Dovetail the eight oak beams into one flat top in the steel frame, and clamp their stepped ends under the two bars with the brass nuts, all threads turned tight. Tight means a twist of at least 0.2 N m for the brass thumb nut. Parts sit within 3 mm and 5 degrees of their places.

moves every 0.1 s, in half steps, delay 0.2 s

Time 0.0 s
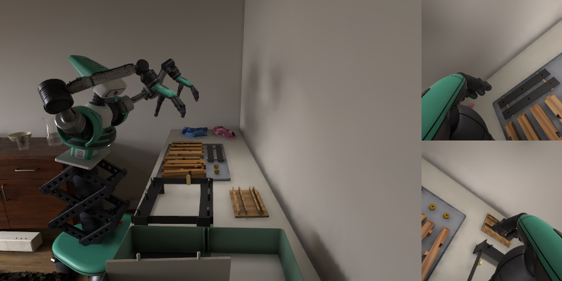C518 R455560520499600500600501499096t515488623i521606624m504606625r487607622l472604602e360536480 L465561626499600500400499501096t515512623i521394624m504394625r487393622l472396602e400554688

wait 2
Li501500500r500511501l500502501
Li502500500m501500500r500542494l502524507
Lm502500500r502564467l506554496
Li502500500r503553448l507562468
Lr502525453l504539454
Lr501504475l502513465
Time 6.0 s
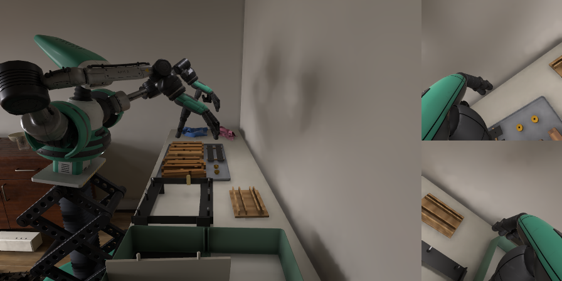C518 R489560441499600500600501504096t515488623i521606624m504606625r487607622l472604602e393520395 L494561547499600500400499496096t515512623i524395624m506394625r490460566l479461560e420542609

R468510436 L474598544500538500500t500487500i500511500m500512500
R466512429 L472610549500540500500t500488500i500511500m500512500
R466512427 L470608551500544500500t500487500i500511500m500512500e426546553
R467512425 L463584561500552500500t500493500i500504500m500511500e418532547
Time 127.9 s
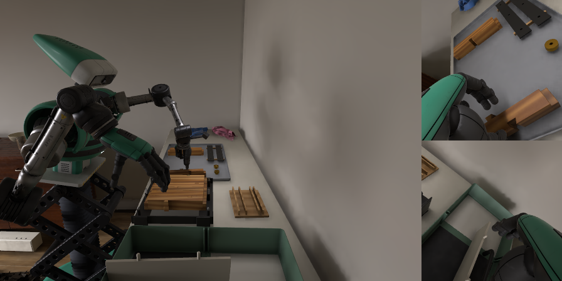C518 R460571380499600501600501504096t515488623i521606624m504606625r487607622l472604602e382586383 L471628536500600500512500401039t515481624i523426625m506427625r490459566l478461559e437548580

L498538500
L500534498
L500520498
hold
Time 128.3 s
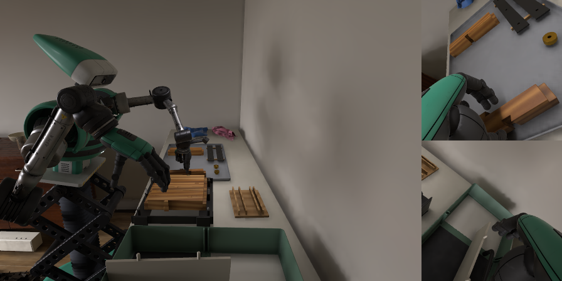C518 R460571380499600501600501504096t515488623i521606624m504606625r487607622l472604602e382586383 L471634536500600500512500401039t515481624i523426625m506427625r490459566l478461559e438551579

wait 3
Lt500495500i500505500m500505500
hold
Li500505500m500505500
Lt500496500i500505500m500505500
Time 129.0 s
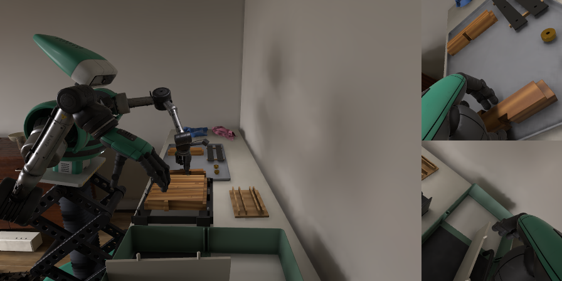C518 R460571380499600501600501504096t515488623i521606624m504606625r487607622l472604602e382586383 L471635536500600500512500401038t515480624i523427625m506427625r490459566l478461559e438553578

Lt500496500i500505500m500505500
Li500505500m500501500
Lt500495499i500502499m500503498l501500500
Lt501484496i499507498m500508497r500500498l501500498
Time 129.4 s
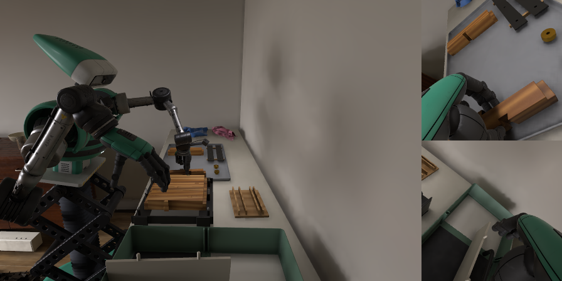C518 R460571380499600501600501504096t515488623i521606624m504606625r487607622l472604602e382586383 L471635536500600500512500401028t515475624i524433626m506433626r490459566l478461559e438553578

Lt503474491i498512496m500513495r500500497
Lt503472490i498513496m499514495l501500497
Lt503472490i498514495m499515494r500500497
Lr500500497l501499497
hold
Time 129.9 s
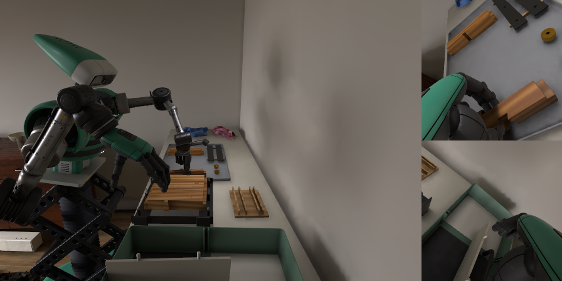C518 R460571380499600501600501504096t515488623i521606624m504606625r487607622l472604602e382586383 L471636536500600500512500401024t515473624i523434625m506434625r490459563l479461557e438553578

Li499514496r500500497l500500498
Ll500500498
L498484500
L500456500r500499497l500499498
L499426492500508500500e492448499
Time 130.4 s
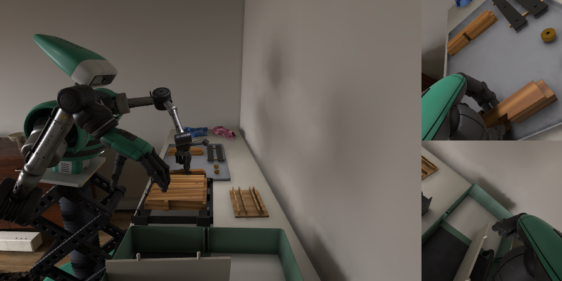C518 R460571380499600501600501504096t515488623i521606624m504606625r487607622l472604602e382586383 L471636536500600500512500401024t515473624i524434625m506434625r490460559l479460554e438553578

L498406476500524500500e487426489
L497406460502538500500e489442487
L496420448502550500500r500499499l500499499e493460485
L495440444502556502500e492464481
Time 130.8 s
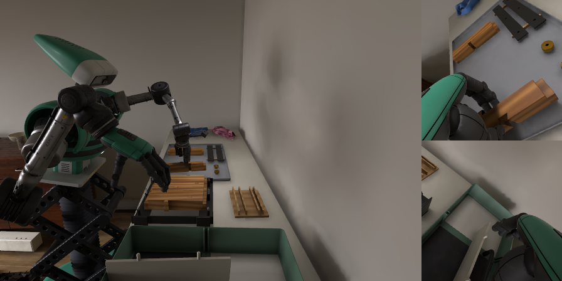C518 R460571380499600501600501504096t515488623i521606624m504606625r487607622l472604602e382586383 L471622534500600500504500400024t515473624i524434625m506434625r490459557l478460552e436543578

L497448442500558502500
L495458440500558500500
L495468442500556500500
L495480442500556500500
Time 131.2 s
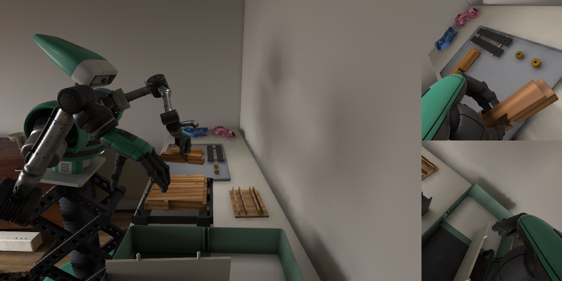C518 R460571380499600501600501504096t515488623i521606624m504606625r487607622l472604602e382586383 L470607521499600500461500408024t515473624i524434625m506434625r490458556l478459551e434534574

L497490442500558500500
L497496442500558500500e497488486
L497498442500558500500
L497498442500556500500
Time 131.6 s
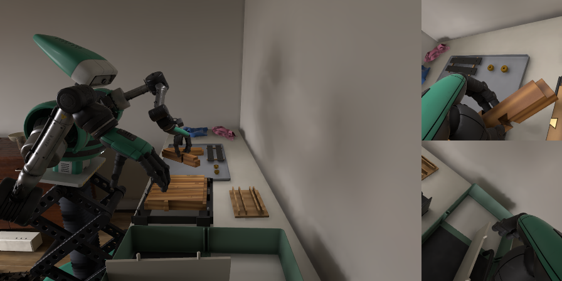C518 R460571380499600501600501504096t515488623i521606624m504606625r487607622l472604602e382586383 L469604509499600501426500432024t515473624i524434625m506434625r490458556l478459551e434532571

L495498442500556500500
L495498442498558500500
L497498442498558500500e502504498
L497498442500556500500e502502496
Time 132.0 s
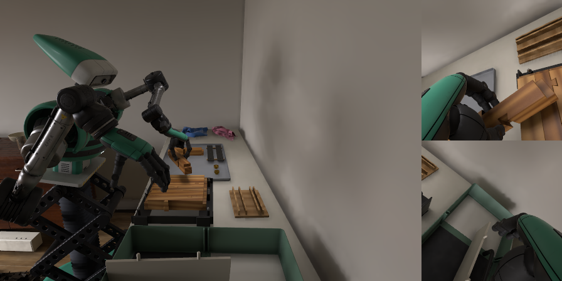C518 R460571380499600501600501504096t515488623i521606624m504606625r487607622l472604602e382586383 L468604496499600502405500468024t515473624i524434625m506434625r490458556l478459551e434532570

L497498442500556500500e504508498
L497500440498558500500e506514497
L497500442498558500500e506514497
L497498442500558500500e505512494
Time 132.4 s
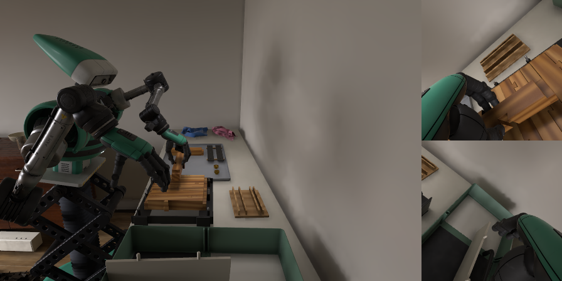C518 R460571380499600501600501504096t515488623i521606624m504606625r487607622l472604602e382586383 L467604485500600502400500505024t515473624i524434625m506434625r490458556l478459551e434533569

L497496442500556500500e507516491
L495498442498556500500e509524493
L497498442498558500500e509524489
L497502444498558500500e510528481
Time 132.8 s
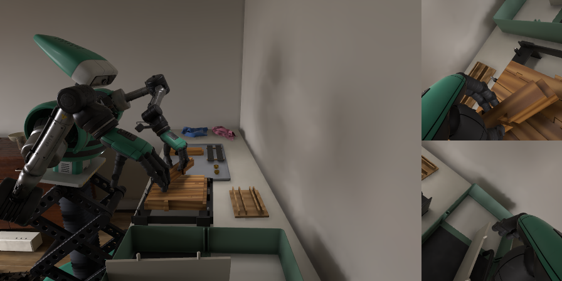C518 R460571380499600501600501504096t515488623i521606624m504606625r487607622l472604602e382586383 L467604473500600503411499546024t515473624i524434625m506434625r490458556l478459551e436536567

L499502442498556500500e510532479
L497506442498556500500e511538469
L497510442500558500500e511544461
L497512440498558500500e510558455
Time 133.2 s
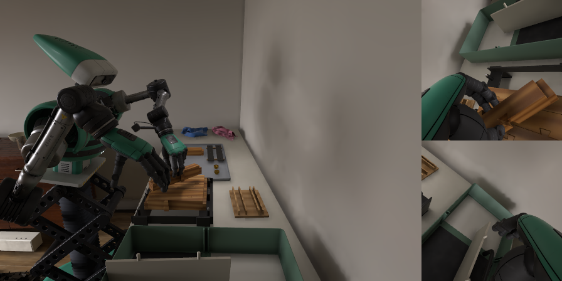C518 R460571380499600501600501504096t515488623i521606624m504606625r487607622l472604602e382586383 L466604460501600502438499578024t515473624i524434625m506434625r490458556l478459551e438541563

L497518442498558500500e507568447
L497518446498554500500
L498518452500550498500
L497512464500536498500
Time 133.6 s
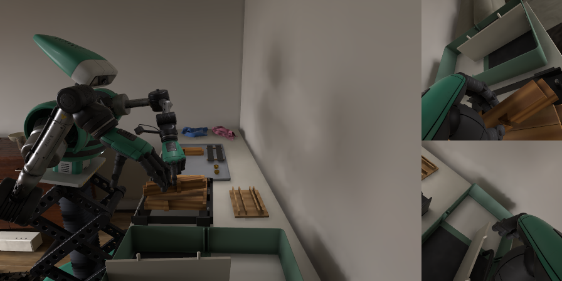C518 R460571380499600501600501504096t515488623i521606624m504606625r487607622l472604602e382586383 L465607446501600501481499598024t515473624i524434625m506434625r490458556l478459551e439556550

L496504482498518498500
hold
hold
L500498502
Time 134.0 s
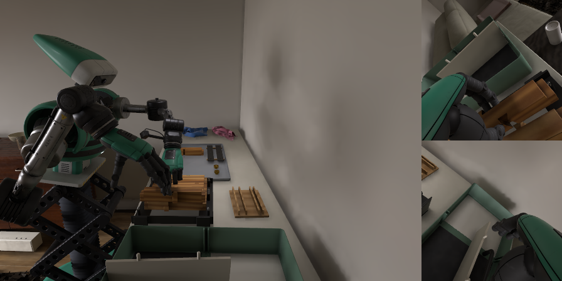C518 R460571380499600501600501504096t515488623i521606624m504606625r487607622l472604602e382586383 L464610440502600500502500600024t515473624i524434625m506434625r490458556l478459551e438561543

hold
hold
L502502500
L504506502500502500500
